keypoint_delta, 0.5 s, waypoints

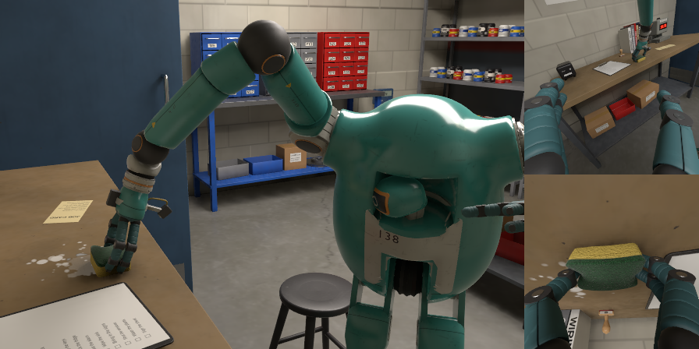R -303 424 895, -35 92 -17, 44 0 -90, 76, tips 0 -52 145, 12 41 147, -12 41 147. L 342 259 684, -99 13 0, 3 29 96, 126, tips 0 75 145, 12 -74 147, -12 -74 147. Camera 446, 0 27 96, 100 1 0

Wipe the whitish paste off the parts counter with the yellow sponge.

R439504485506499486492498513t500506501i500497500m500496500 L499500500
